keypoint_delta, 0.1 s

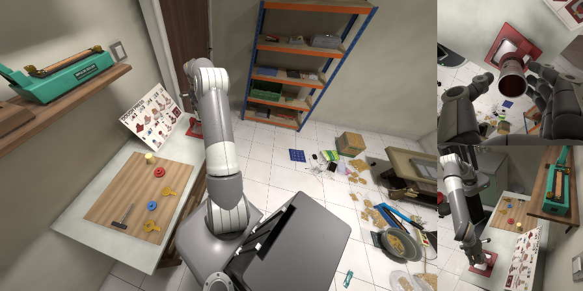R -135 639 793, 0 100 0, -24 0 97, 68, tips 0 -46 176, 30 44 178, 0 45 178, -30 44 177. Base. Camera 1627, 0 79 61, 100 0 0

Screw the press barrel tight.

R501500501509500498492500502t500500500i500499500m500500500r500500500 B500500500
